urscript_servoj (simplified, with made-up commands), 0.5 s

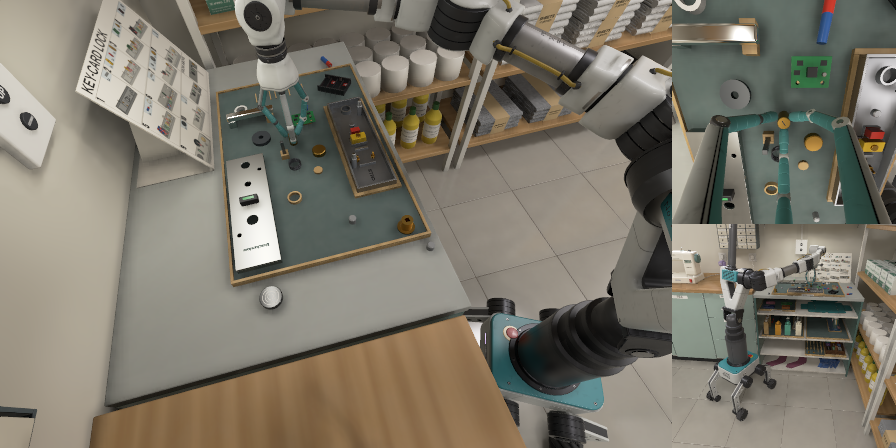R joints 116 30 -98 42 -82 97 15, 769 -262 902, 0 0 -100, -100 4 0, 21, tips 0 -17 199, 13 8 200, -15 8 199. Torso joints 188. Base. Camera 476 307 1466, 19 -50 -84, -97 -24 -7
servoj([2.0190, 0.5216, -1.7099, 0.7396, -1.4265, 1.6965, 0.2557])
rq_move(225)
set_thumb([0.000, -0.017, 0.199])
set_index([0.013, 0.008, 0.200])
set_middle([-0.015, 0.008, 0.199])
set_torso([0.188])
set_base([0.000, 0.000, 0.0000])

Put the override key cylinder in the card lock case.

rq_move(254)
set_thumb([0.000, -0.007, 0.196])
set_index([-0.002, 0.000, 0.195])
set_middle([-0.001, 0.000, 0.195])
set_base([0.000, 0.000, 0.0001])
